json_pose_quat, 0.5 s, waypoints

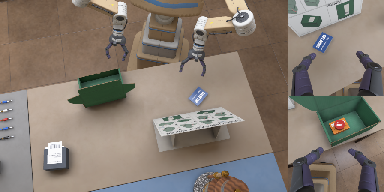R 407 -223 136, 57 0 -82, 0 -100 0, 68, tips 0 -43 146, 0 42 146. L 410 224 136, 57 0 -82, 0 -100 0, 110, tips 0 64 146, 0 -63 147. Base. Camera 1089 64 1545, -32 -5 -94, -20 98 1
{"right": {"position": [0.407, -0.223, 0.136], "rotation": [0.002, 0.954, -0.001, 0.299], "gripper": 0.068, "thumb": [0.000, -0.043, 0.146], "index": [0.000, 0.042, 0.146]}, "left": {"position": [0.410, 0.224, 0.136], "rotation": [0.000, -0.954, -0.002, -0.300], "gripper": 0.110, "thumb": [0.000, 0.064, 0.146], "index": [0.000, -0.063, 0.147]}, "base": [0.000, 0.000, 0.000]}

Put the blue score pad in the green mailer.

{"right": {"rotation": [0.001, 0.954, -0.001, 0.299], "gripper": 0.069, "index": [0.000, 0.043, 0.147]}, "left": {"position": [0.410, 0.223, 0.136], "index": [0.000, -0.064, 0.147]}, "base": [-0.005, 0.051, -0.064]}
